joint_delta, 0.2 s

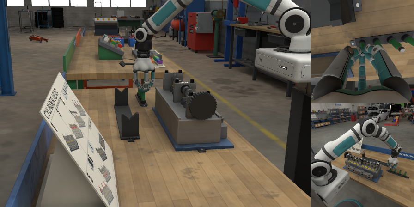R joints 34 56 76 0 49 118, 595 -359 77, 0 0 -100, -88 -47 0, 9, tips 0 -11 148, 12 -4 147, 7 11 147, -8 11 147, -11 -3 148. Torso joints 733. Base. Camera 825 1316 466, -16 -95 -26, -99 17 1

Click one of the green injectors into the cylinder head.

R500499500500501500491t500501499i496501500m500499499r502497499l504500500 B500500500
